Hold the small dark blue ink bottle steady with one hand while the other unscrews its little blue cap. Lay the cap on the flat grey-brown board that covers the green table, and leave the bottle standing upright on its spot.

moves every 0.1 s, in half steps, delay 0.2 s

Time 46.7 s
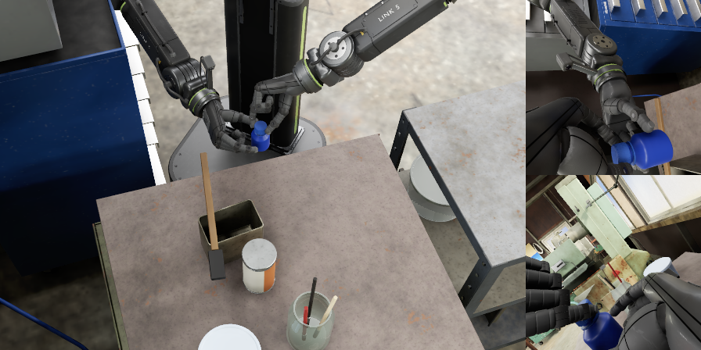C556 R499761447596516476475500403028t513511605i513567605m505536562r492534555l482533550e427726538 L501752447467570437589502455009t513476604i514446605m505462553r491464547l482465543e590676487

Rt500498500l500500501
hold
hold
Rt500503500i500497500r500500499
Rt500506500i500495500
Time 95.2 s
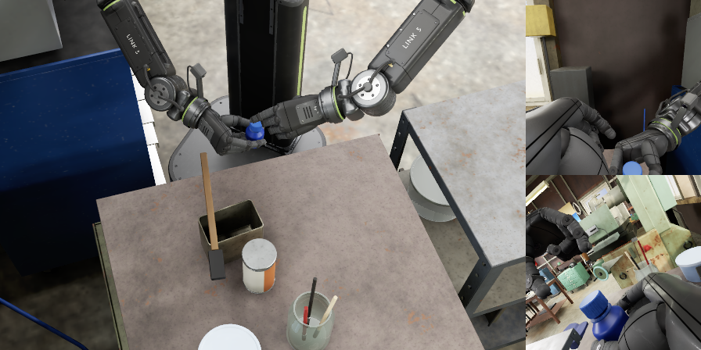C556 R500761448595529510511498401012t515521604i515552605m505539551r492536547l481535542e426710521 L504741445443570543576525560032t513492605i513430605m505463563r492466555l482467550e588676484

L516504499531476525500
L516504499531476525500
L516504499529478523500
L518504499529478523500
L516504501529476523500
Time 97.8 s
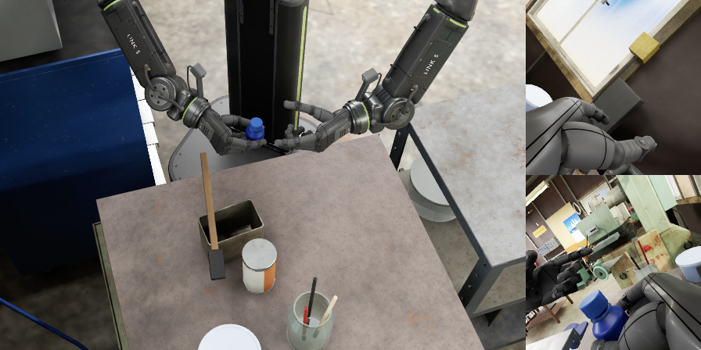C556 R500761448595529510511498401012t515521604i515552605m505539551r492536547l481535542e427710521 L512742442404504528528499596028t555462596i516400598m503443600r490461584l482468564e588684488

Rt497522493 Lt491490494i502500500r501484489l496480489
Lt497498499i500514508m500506504r501499499l499494495
Lt502502502i498533509m500527511r502516508l501505504
Lt501503503i498541503m500544507r503536508l505521508
Li498533495m500543498r503544501l506535504
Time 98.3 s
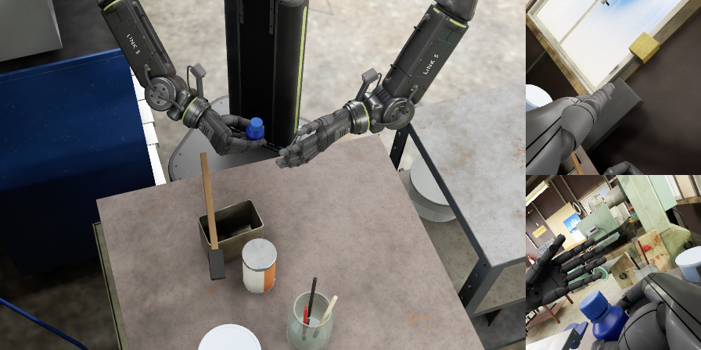C556 R500761448595529510511498401013t514521604i515552605m505539551r492536547l481535542e427710521 L512742442404504528528499596019t550414563i522387589m504377591r485384587l466401575e588684488

Lt501502502i499517494m500526494r502534493l506534497
Lt504503501i500507496
Lt503503501m500504498
Li500501499l500502499
Li499511494m500513492r500512494l502510494
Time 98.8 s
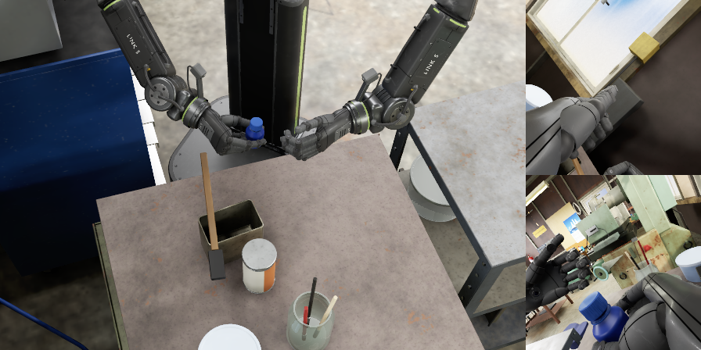C556 R500761448595529510511498401013t513520604i515552605m505539551r492536547l481535542e427710521 L512742442404504528528499596000t552418566i519431589m504427595r489433589l473440578e588684488

Ll501510494
Li500510494m500511493r501511493l501508494
Li500509493m500510492r501509492l500507493
Li500508492m500509491r501508491l500506493
Li500502499m500502498r500502499l500501499
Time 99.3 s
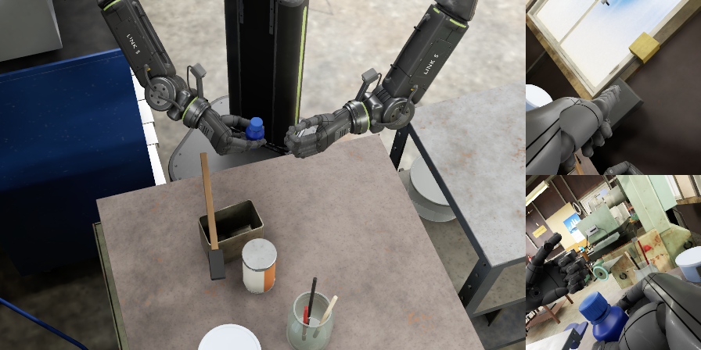C556 R500761448595529510511498401013t513520604i515552605m505539551r492536547l481535542e427710521 L512742442404504528528499596000t554420567i519443583m504441587r489446582l475451571e588684488

Lt499499500i500502498m501502498r500502498l501501499
Rt500523493 Lt498498500i500502498m500502498r500502498l501501499
Lt496498499m500503497r500502497l500501498
Lt496498499i500502497m500503497r500502497l500501498
Lt502501500i500500499m500500499r500500499
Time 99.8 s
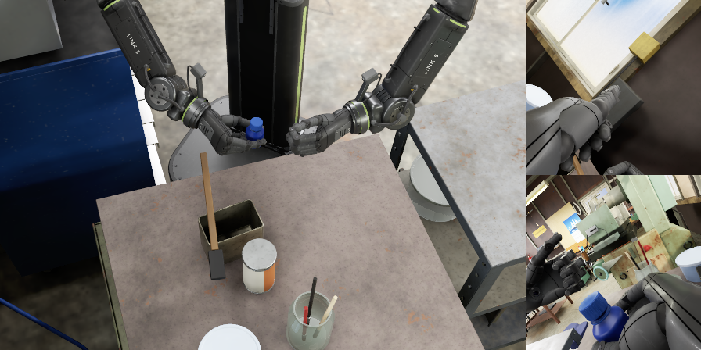C556 R500761448595529510511498401013t513520604i515552605m505539551r492536547l481535542e427710521 L512742442404504528528499596000t553420567i519449577m504448581r490452576l475455567e588684488

Ll500501499
Lm500499501r500499501
hold
Li500503495m500503495r500503495l500502496
Li500505491m500506490r500505491l500503492
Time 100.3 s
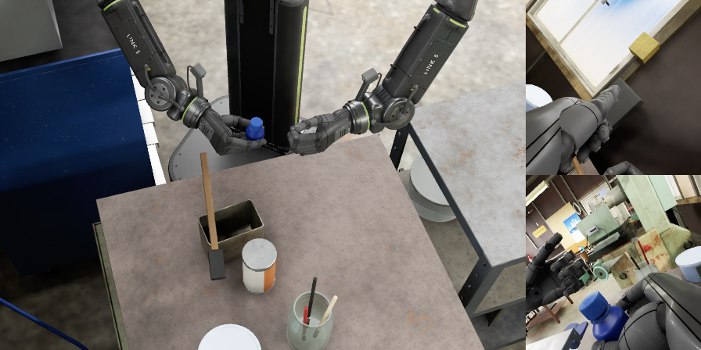C556 R500761448595529510511498401013t514521605i515552605m505539551r492536547l481535542e427710521 L512742442404504528528499596000t554419567i519451574m504450578r490454573l475457564e588684488

Li500505491m500506490r500505491l500503492
Li500505491m500506490r500505490l500503492
Li500504491m500505490r500504490l500503492
Li500500499m500500499r500500499l500500499
Lt499500500i500500499m500500499r500500499l500500501
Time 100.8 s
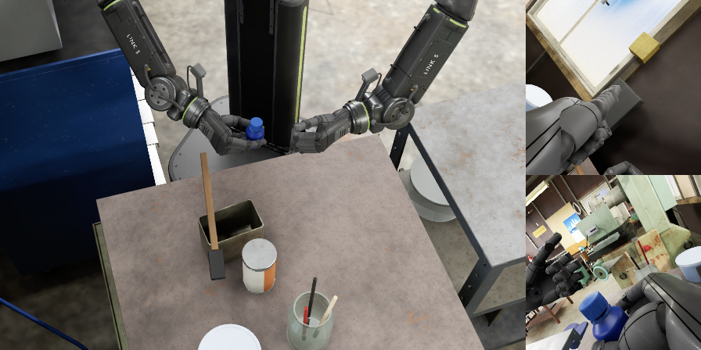C556 R500761448595529510511498401013t514521605i515552605m505539551r492536547l481535542e427710521 L512742442404504528528499596000t554419567i519456565m504455568r490458565l475460556e588684488

Lt498499500i500500499m500500499r500500499l500499500
Lt497499500i500500498m500500498r500500498l500500499
Lt496498499i500500497m500500497r500500498
Li500500497m500500496r500500497l500500499
Lt496498499i500500497
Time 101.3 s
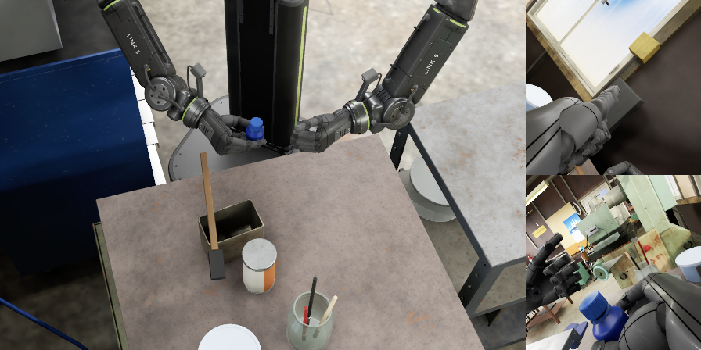C556 R500761448595529510511498401013t514521605i515552605m505539551r492536547l481535542e427710521 L512742442404504528528499596000t552419567i519458559m504458562r490461558l476461552e588684488

Lt497499499i500500496m500500496r500500497l500500498
Lt497499500m500500496r500500497
Lt498499500i500500497m500500496r500500497l500500498
Li501499497m500499496r500500497
Li501499497m500499496r500500497l500500498
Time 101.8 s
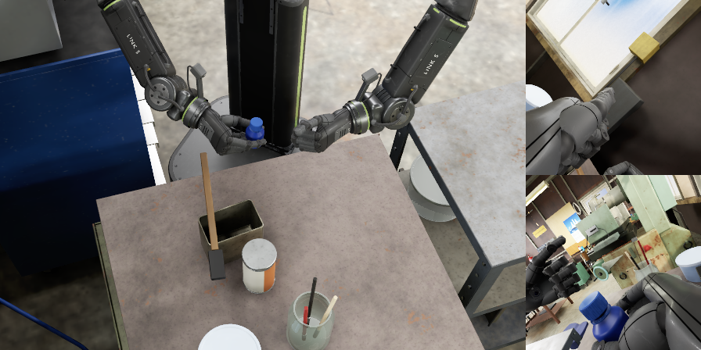C556 R500761448595529510511498401013t514521605i515552605m505539551r492536547l481535542e427710521 L512742442404504528528499596000t547417566i519458554m504458556r490460554l476461550e588684488

Li500499497m500499496r500499497
Li500499497m500499496r500499497
Lt502502501i500502499
Rt501523492 Lt513516511i500509515m500500499r500500499
Lt512543528i498502539m501501503r500502501l501501500
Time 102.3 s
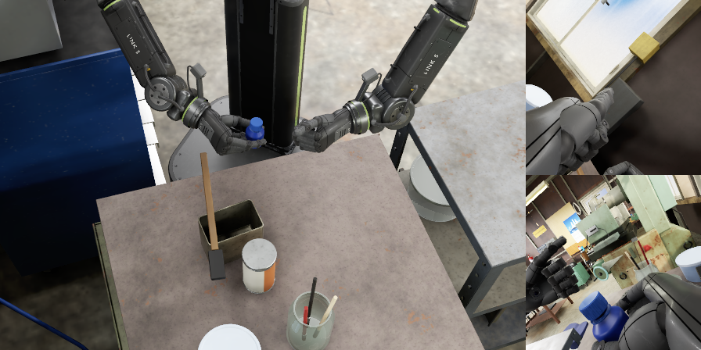C556 R500761448595529510511498401013t514521605i515552605m505539551r492536547l481535542e427710521 L512742442404504528528499596000t546416566i519458551m504459552r490460550l476461548e588684488

Lt491569537i496475553m501503506r501502502l503502500
Lt457578528i494448539m501503508r501503504l505505501
Lt455558513m500502506r501504505l505505502
Lt471528501i497472499m500501504
Lt491514497i499488497m500501503l502501501
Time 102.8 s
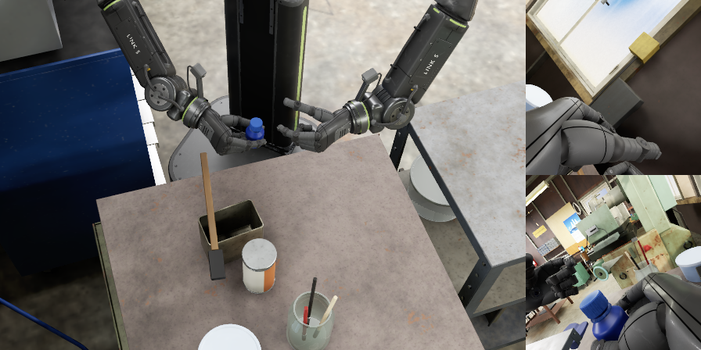C556 R500761448595529510511498401012t515521604i515552605m505539551r492536547l481535542e427710521 L512742442404504528528499596030t534489606i515430607m505462558r491464553l479465548e588684488

Lt495506498
hold
Lt497499500i500501500
Rt501536483i503474487m500499502r500499501l501500501 L496500504498502498500t499490501i500508501
R500498502502498500500t505548469i507461473e504504502 L490504506496506492500t500484501i500512501
